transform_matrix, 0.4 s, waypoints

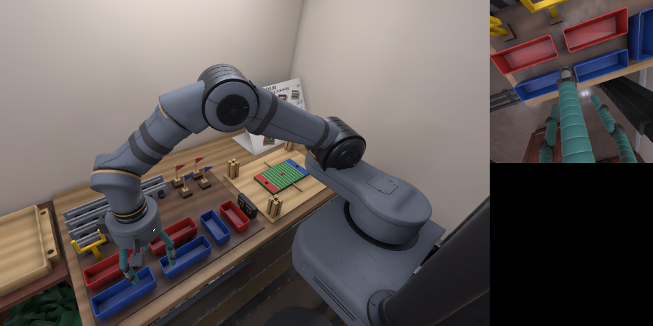R 368 424 120, -2 -1 -100, 42 -91 0, 89. Base. Camera -6 460 719, 59 -51 -63, -61 -79 6
matrix: 0.906 0.423 -0.020 0.368 0.423 -0.906 -0.013 0.424 -0.024 0.004 -1.000 0.120; gripper: 0.089
base: 0.000 0.000 0.000

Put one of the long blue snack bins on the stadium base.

matrix: 0.868 0.496 -0.005 0.368 0.496 -0.868 -0.006 0.498 -0.008 0.003 -1.000 0.091
